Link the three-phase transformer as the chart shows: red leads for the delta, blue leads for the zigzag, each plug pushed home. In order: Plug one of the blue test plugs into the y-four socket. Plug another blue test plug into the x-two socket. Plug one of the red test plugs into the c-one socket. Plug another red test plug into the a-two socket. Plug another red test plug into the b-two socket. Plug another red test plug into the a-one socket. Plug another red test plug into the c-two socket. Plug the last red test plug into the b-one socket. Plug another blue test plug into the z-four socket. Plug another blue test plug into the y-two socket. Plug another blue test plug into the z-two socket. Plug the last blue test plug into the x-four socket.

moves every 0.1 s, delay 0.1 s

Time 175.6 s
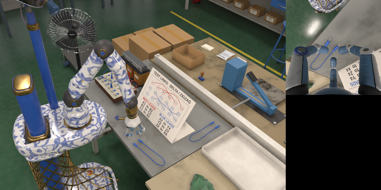C540 R487820534502600501566497575028t500478633i519511632m481511633e454681546

R503527485499506502500
R501518494
R500511498
R500505500500500500500
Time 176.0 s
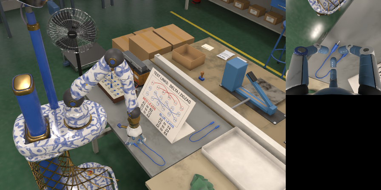C540 R488830529499600500572500570028t500478633i519511632m481511633e465690541

hold
hold
hold
hold
R502502502
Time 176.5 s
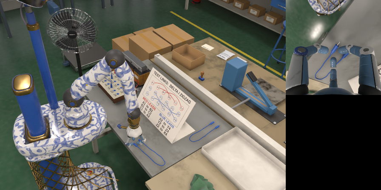C540 R488831529499600500572500570028t500478633i519511632m481511633e467691540

R503504503500499499500
R503507504
R503509505500499500500
R502510504500499500500
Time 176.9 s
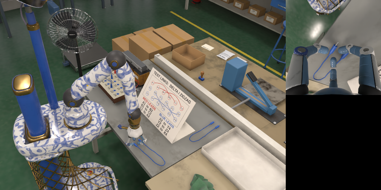C540 R489833530500600500571500570028t500478633i519511632m481511633e468692540

R501510502
R500508500
R500506499
R500504500
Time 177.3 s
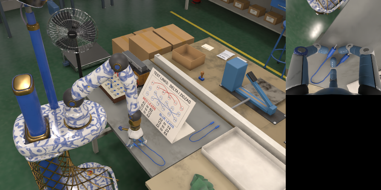C540 R490837531500600500571500571028t500478633i519511632m481511633e471695539

hold
hold
Rt500502500i498499500m502498500
Rt500508500i493496500m504497500
Rt500510500i491495500
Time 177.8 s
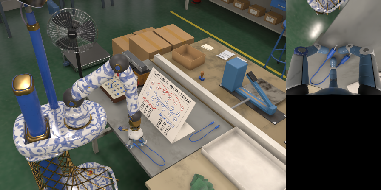C540 R490838531500600500571500571024t500480633i518510633m483510633e472696538

Rt500504500i496498500m505498500
Rt500499500m505498500
Rt500498499i501500499m505497500
Rt500502498i497498498m501499498
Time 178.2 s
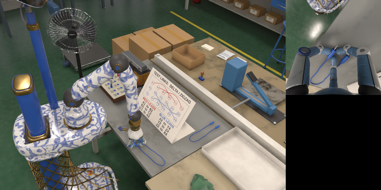C540 R490838531500600500571500571016t500484633i514509633m487508633e471696538

Rt500505497i494496497m501498497
Rt500507497i493495496m503498496
hold
Rt500504499i496496497m502498499
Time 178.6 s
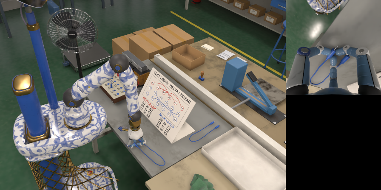C540 R490838531500600500571500571013t500485632i512508632m488508631e472696538

Rt500502499i497496497m500497500
Ri497495497
hold
Rt500503498
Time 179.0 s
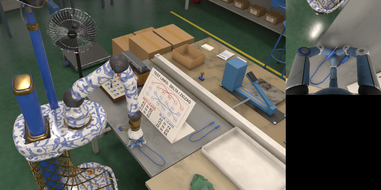C540 R490838531500600500571500571013t500485632i512508632m488507632e472696538

hold
hold
hold
R500498500
R500495500
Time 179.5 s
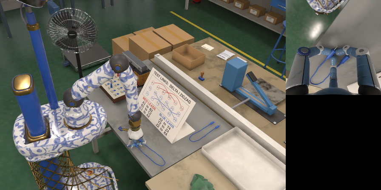C540 R490838531500600500571500571013t500485632i512508632m488507632e472696538

R500490500
R500484501
R499476503500498500500
R496470507500494500500i497495497m499498500e476479520
